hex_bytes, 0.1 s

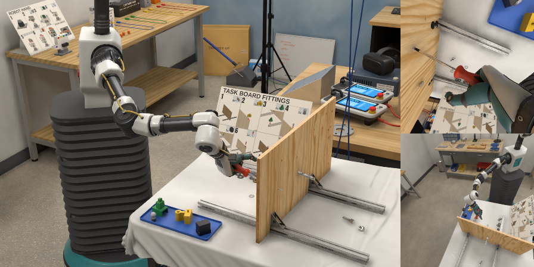R 124 936 1686, 74 23 63, -24 97 -6, 0, tips 53 16 119, 18 28 75, 5 34 68, -9 33 60, -24 37 52. Base. Camera 1853, -1 44 90, 100 3 0

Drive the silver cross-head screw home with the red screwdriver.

7F786380165C7EE78AFDA800800800800800800800800800800800800800800800800800800
